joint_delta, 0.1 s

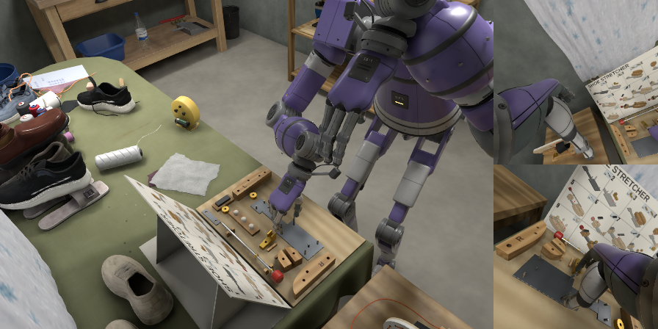R joints 61 20 -47 112 7 -96 56, 513 -61 794, 0 0 -100, 99 -13 0, 39, tips 15 10 125, 15 83 125, 6 44 74, -10 40 66. L joints 128 22 -48 87 58 -115 47, 567 99 1207, 0 0 -100, -100 0 0, 96, tips 15 12 123, 21 -106 124, 4 -106 125, -13 -107 122. Torso joints 374. Base. Camera 1008 325 1595, -50 -53 -68, -67 74 -8

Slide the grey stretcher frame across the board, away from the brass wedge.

R498500499498498504501494t500504500i500495500m500499499r500500499
